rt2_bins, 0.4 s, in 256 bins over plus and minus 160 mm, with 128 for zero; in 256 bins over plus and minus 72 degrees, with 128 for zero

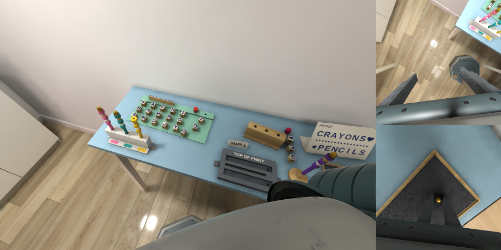R -73 -862 21, 0 0 -100, -100 -2 0, 25. L 423 456 390, 0 0 -100, 0 -100 0, 128. Base. Camera 121 -26 651, 57 -21 -80, -35 -94 0

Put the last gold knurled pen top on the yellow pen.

0 129 128 128 128 128 128 237 128 128 128 128 128 128 0 128 128 128
